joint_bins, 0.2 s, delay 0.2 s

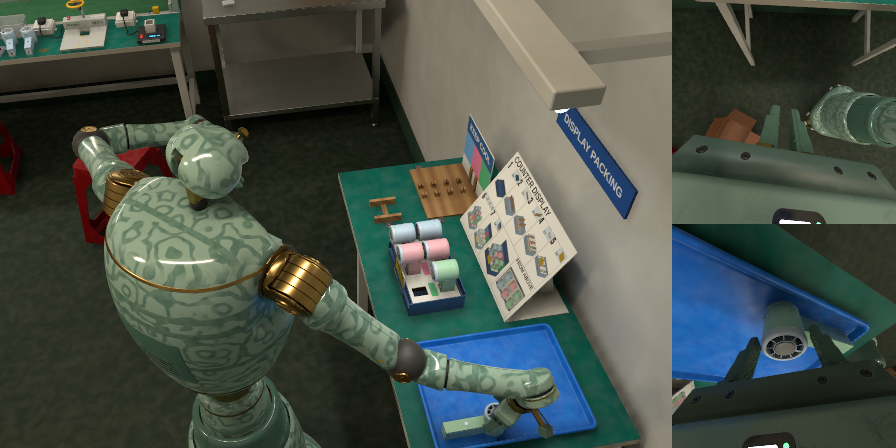R joints 23 33 61 51 54 -131 -100, 266 -632 53, 4 31 -95, -99 14 0, 68. L joints 65 71 -77 105 -108 67 -49, 454 316 213, 22 -37 -90, -87 -50 0, 14. Torso joints 423. Base. Camera -567 -765 1489, 57 41 -71, 56 -83 -2

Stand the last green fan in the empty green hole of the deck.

128 128 128 127 128 128 128 117 128 128 128 128 128 128 128 32 128 128 128 128
